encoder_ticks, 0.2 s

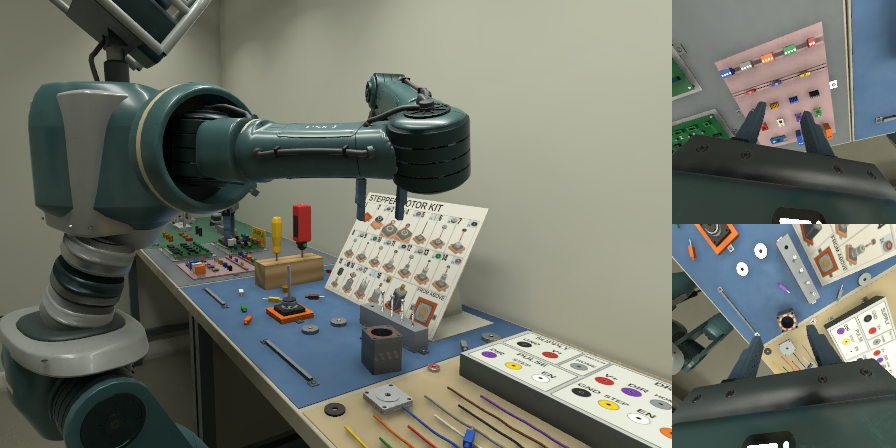R joints 87 76 -66 124 102 -102 -4, 350 -306 273, 4 8 -100, 81 -58 -1, 61. L joints 78 55 -81 64 84 -86 -37, 541 444 115, 1 0 -100, -72 -70 0, 49. Torso joints 391. Base. Camera -302 -791 386, 73 66 -16, 67 -74 1
3038,2917,1293,3463,3213,883,1998,61,2936,2671,1122,2777,3007,1075,1627,49,391,0,0,2048

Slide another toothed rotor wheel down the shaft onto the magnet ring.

3055,2892,1298,3298,3197,839,1795,61,2936,2670,1121,2775,3007,1075,1627,49,391,0,0,2048
